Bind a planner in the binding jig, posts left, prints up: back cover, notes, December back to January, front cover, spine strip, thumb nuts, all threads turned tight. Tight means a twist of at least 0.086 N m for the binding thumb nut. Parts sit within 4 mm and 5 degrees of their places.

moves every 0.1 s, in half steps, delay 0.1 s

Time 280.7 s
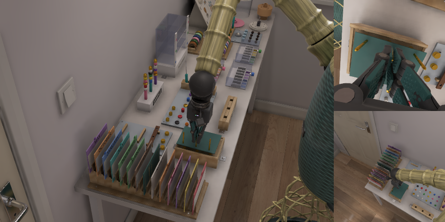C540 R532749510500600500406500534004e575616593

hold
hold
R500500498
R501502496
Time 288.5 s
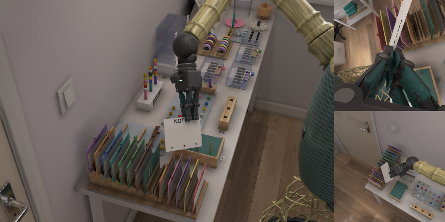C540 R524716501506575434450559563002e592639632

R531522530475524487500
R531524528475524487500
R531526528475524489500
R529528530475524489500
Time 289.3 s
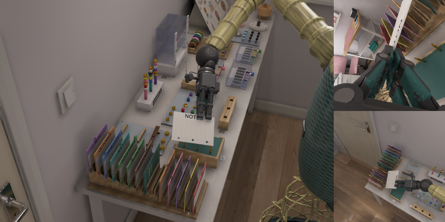C540 R537728514488545412484587547002e617670657

R529530530475524489500
R529530528475524489500
R528528527475522489500
R522524524479520490500
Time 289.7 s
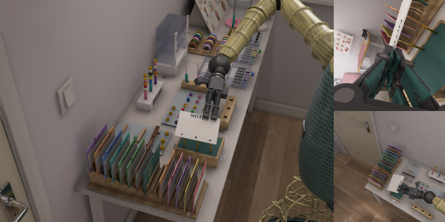C540 R544735521475530408499595531002e634688664

R519520520484516493500
R513514513489510496500
R508508507493506497500
hold
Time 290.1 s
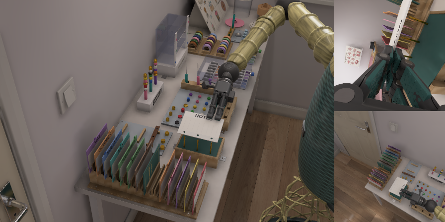C540 R547738525467521408506598520002e643697666

hold
hold
hold
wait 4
R500504498
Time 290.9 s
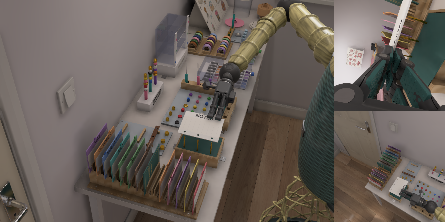C540 R547739525466521408507598520002e643697666

R500510498
R502518498
R502524500
R500522500500500498500
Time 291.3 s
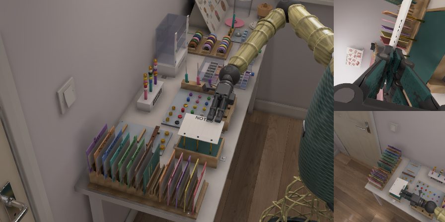C540 R547742525466521408507598520002e643699666

R500520498
R500524498
R500528500
R500534500
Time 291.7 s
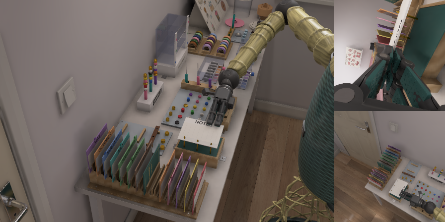C540 R547747525466521408507598519002e642702666

R500536498
R500534498
R502530498
R502524498
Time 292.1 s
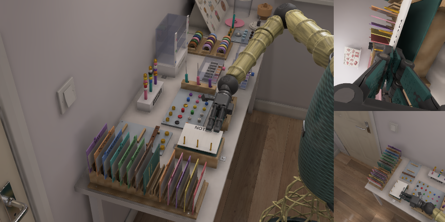C540 R548755525467521408507598519002e641707665

R500514498
R500506498
R500502498
hold
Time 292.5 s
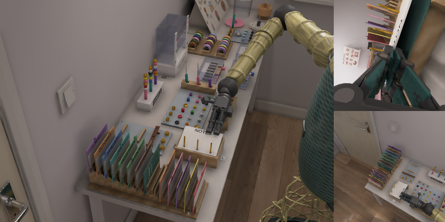C540 R548757525466521408507598519002e641708665

hold
R500500498500500500510
R500500498500500500504
hold
R501500506
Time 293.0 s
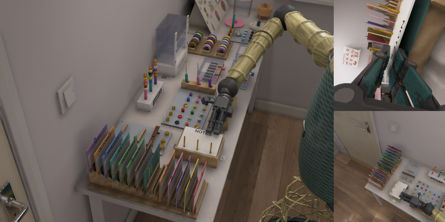C540 R548757525466521408507598519010e641708665

R506500517
R510500528
R512496534500498502500
R511482530507494503500
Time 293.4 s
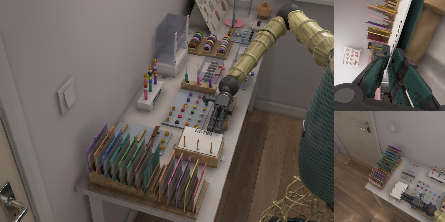C540 R549757531467521408507598520010e647706666

R508466519511488506500e513464503
R501448504518482508500e494458501
R490440494523476511512e473462498
R471442482527474512500e439458493
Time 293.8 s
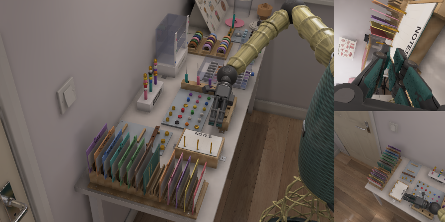C540 R550747533477530408497595532012e647698667

R453452472527476510500e408448483
R438460460525476511500
R428464452525476513500
R424468451525476513500
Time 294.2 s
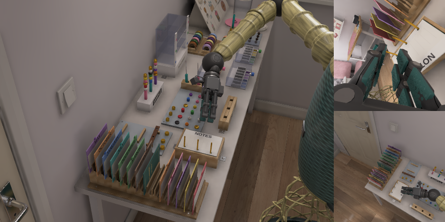C540 R537738525490547412482586548022e624686662

R424470451525476513500
R426472453525476513500e387442441
R428472454525476511500e394448437
R429474458525476511500
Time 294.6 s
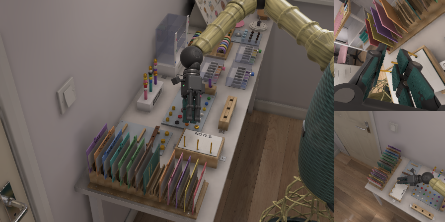C540 R521731516501562422465574558022e599673649

R434478459525476513500
R438480460525476513500
R440482462525478513500
R443488465525478513500
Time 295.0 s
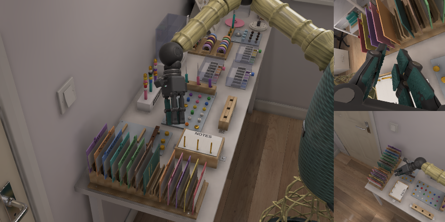C540 R507727507508576435448558563022e581662634

R448490468525476513500e439462427
R450492470525476513500e443468429
R453496472525476513500
R458498475525476513500
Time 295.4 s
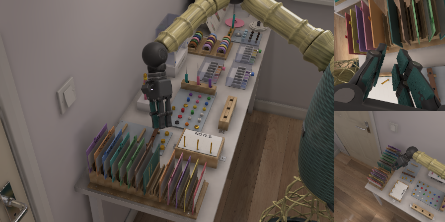C540 R496725501511587453432542561022e568654618

R459498474525476513500
R458500475525476513500
R458500475526476515500
R458500477526476515500
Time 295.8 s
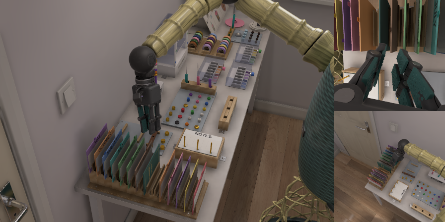C540 R487725496509595472419524553022e559647601

R458498477525476513500e469478425
R458500477525478513500e471482426
R460500478523478511500
R467498481519482510500
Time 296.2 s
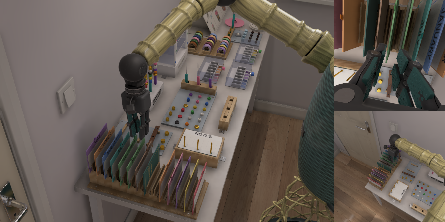C540 R478725491504599490409508541022e553643585

R474500485516486509500
R484500491512490508500
R490500494507494505500
hold
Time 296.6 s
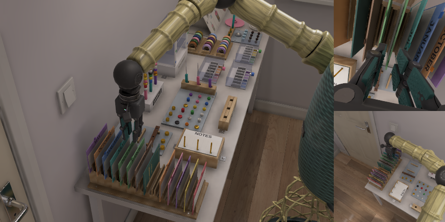C540 R474725488500600500406500534022e551641577

R500500498
hold
hold
R500512500500500500494
R500528502
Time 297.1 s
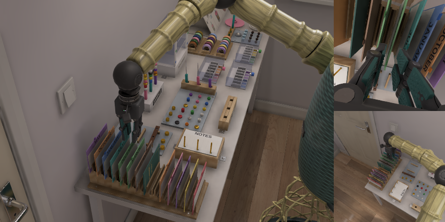C540 R473726488500600500406500534018e550641577

R500540500e491522504
R500540500
R500530500
R500516500
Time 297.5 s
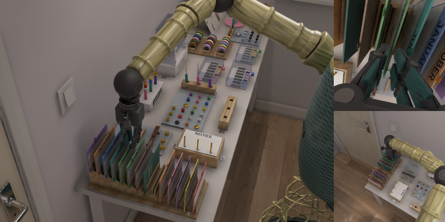C540 R473734488500600500406500534016e548645577

R500506498
hold
R500500500
R500500500500498500484
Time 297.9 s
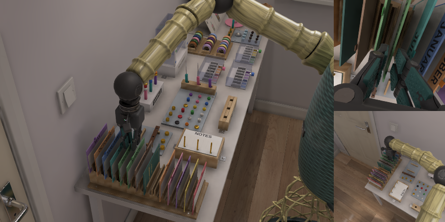C540 R473735488500600500406500534016e548645577

hold
hold
hold
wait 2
R502486500
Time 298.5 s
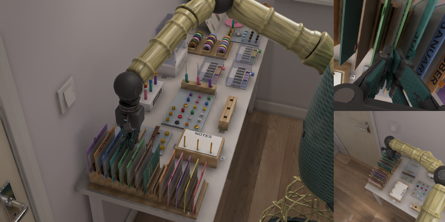C540 R473735488500600500406500533002e548645577

R502466500
R500436500e513476503
R500414500e517468502
R502404500e518462500
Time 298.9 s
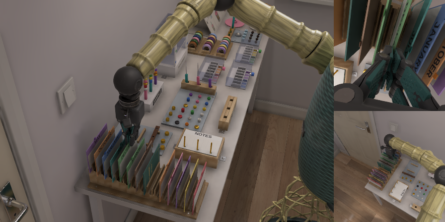C540 R473725488500600500406500533002e551640577

R504402499500502498500e521462502
R511418504495506497500
R521442510489510494500
R532470515484516491500
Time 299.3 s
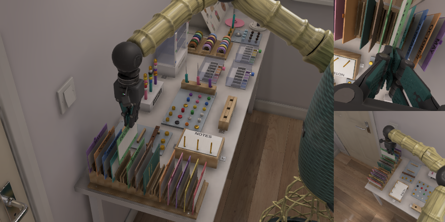C540 R475707489501600497407502536002e555633580

R539492520479520490500
R546508523477522489500e524524579
R548512524475524487500
R550514524472526486500
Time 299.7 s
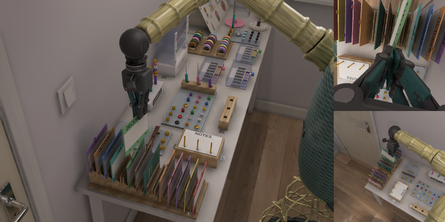C540 R484705493506598482414514548002e561637595

R550516524472524486500
R550516524475524487500
R550516524475524487500
R550516524475524487500e542544581
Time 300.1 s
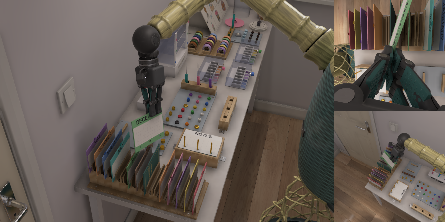C540 R495708498509592462426532559002e569642612

R548518524472526486500
R548518524472526486500
R550520524475524487500
R550522524475524487500
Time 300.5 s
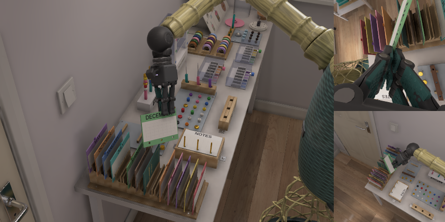C540 R505712503509581443441551563002e580652629

R548524524475524487500
R548526524473524488500
R548526524473524488500e561560562
R548528524475524487500e565562561
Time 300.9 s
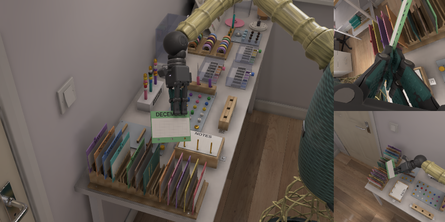C540 R516717509503568427458567561002e593663643

R548532524475524487500
R548534524475524487500
R546534525475524487500
R546534525475524489500
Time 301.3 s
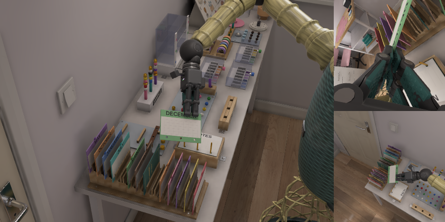C540 R526724514494553416476581553002e608675654

R548534524475524489500
R548534524475524487500
R548536524475524487500
R546536525475524489500
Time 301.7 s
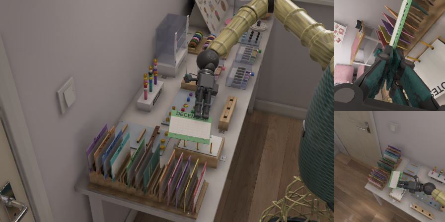C540 R536732519482538409492592539002e626688662

R544532523475522489500
R537528518479518490500
R528522514484514493500
R518514508491510496500
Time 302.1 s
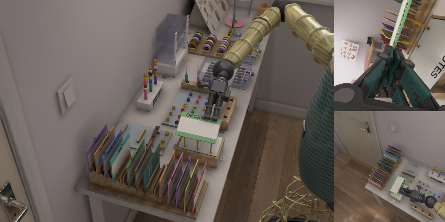C540 R545738524470524408504597524002e641700666

R511510506493506497500
hold
hold
hold
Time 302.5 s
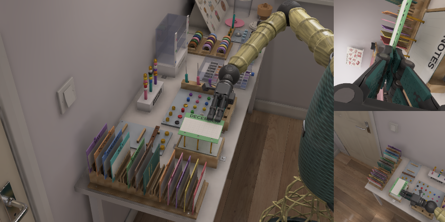C540 R547740525467521408506598520002e645703666

R502506498
R502512498500500498500
R500516498
R500518500
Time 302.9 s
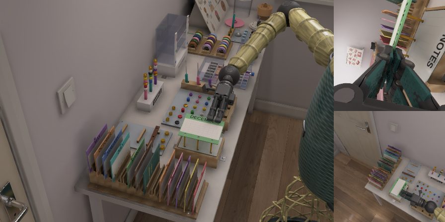C540 R547742525467521408507598519002e644704666

R500522500
R500526500
R500532498
R500536498
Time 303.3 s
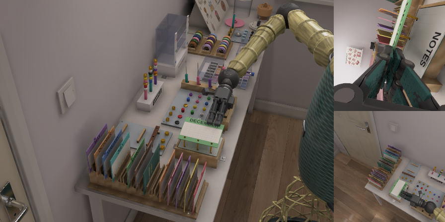C540 R547747525467521408507598519002e644707666

R500536500
R500532500
R500524500e502520498
R500514498
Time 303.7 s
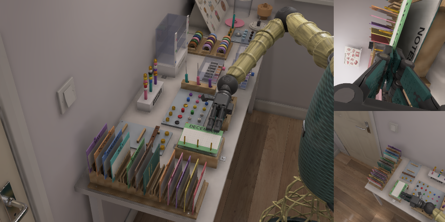C540 R547755525467521408507598519002e643712665

R502506498
hold
hold
R500500500
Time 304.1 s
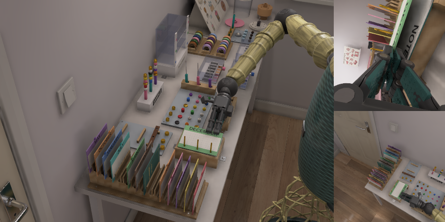C540 R547756525467521408507598519002e643712665

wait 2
R500500498500500500510
R500500498500500500504
R501500504
R505498511
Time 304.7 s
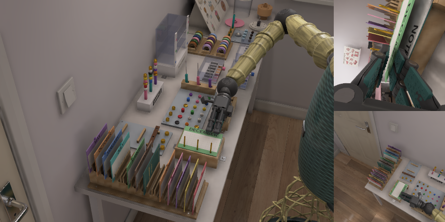C540 R547756525467521408507598519010e644712665

R509498523
R513500532
R512492534504498501500
R510476526509492504500
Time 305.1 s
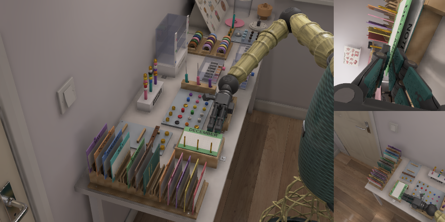C540 R550755532467522408507598520010e651710666

R505456511516484509500e503466503
R500444498521478510500
R492444483525476511512
R485454469525476513500
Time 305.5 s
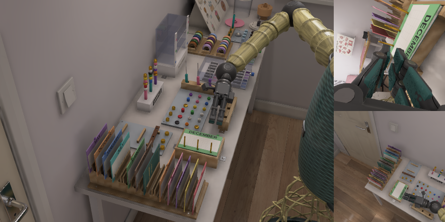C540 R550745532479533408496594535016e647701667

R479468451525476513500
R473478442525476511500
R470482437525474511500e383454471
R469486435525476511500e383454462
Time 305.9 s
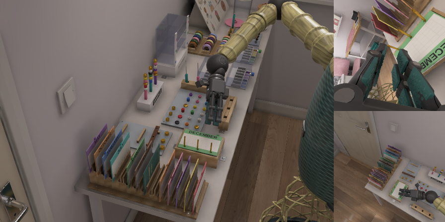C540 R544739521492549413480585549022e625691662

R472486437525476513500e388450455
R472486439525476513500e393442450
R471486441525476513500e398442445
R473486442525476513500e403442440
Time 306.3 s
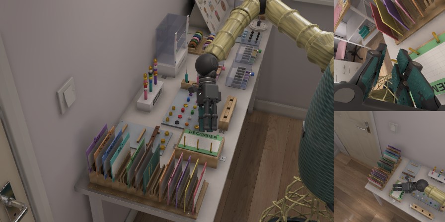C540 R538736508501564423463572559022e602680652

R476490446525476513500e410444436
R477492450525476511500e415444431
R478494454525476511500e423446431
R478494456525476513500e432446431
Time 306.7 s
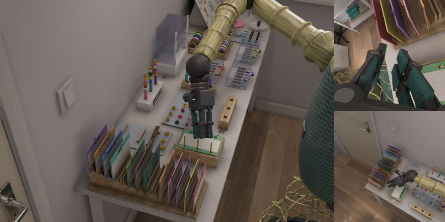C540 R533735497508577437446557563022e583668638

R480494457525476513500e434448424
R481498461525476513500e441452427
R482498463525476513500e447452426
R482500465525476513500e451454425
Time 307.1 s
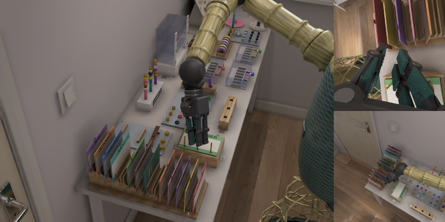C540 R528734488511589455430539560022e570658622

R482498467525476513500e454456422
R482500467525476513500
R484500467525478513500
R484500467525476513500
